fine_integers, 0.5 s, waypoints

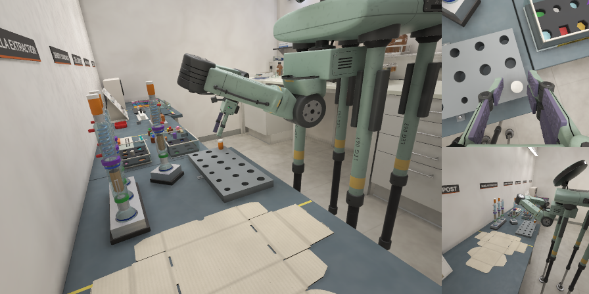R 389 -346 896, 41 -11 -90, -26 -96 0, 40. Base. Camera 758 586 1200, -34 -87 -36, -91 40 -8
38852,-34561,89637,29869,-4023,6704,4033,0,0,0

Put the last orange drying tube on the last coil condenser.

38524,-34700,83925,29852,-3999,6667,4033,11,1,0
